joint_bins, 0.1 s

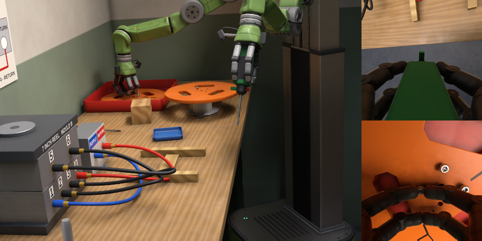R joints 22 17 35 29 154 94 10, 558 -379 22, 5 2 -100, -49 87 -1, 5, tips 19 -11 131, 18 10 131, -18 6 129, -18 -6 130. L joints 42 -18 67 72 40 -118 49, 443 523 251, 31 28 -91, -56 -71 -42, 35, tips 19 25 146, 18 -26 146, -18 -25 146, -18 24 146. Torso joints 809. Base. Camera 1111 1886 617, -31 -90 -30, -93 35 -7

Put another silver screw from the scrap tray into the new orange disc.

128 128 128 128 128 128 128 0 128 128 128 128 128 128 128 128 128 128 128 128 128 128 128 128 128 128 128 41 128 128 128 128 128 128 128 128 128 128 128 128 128 128 128 128
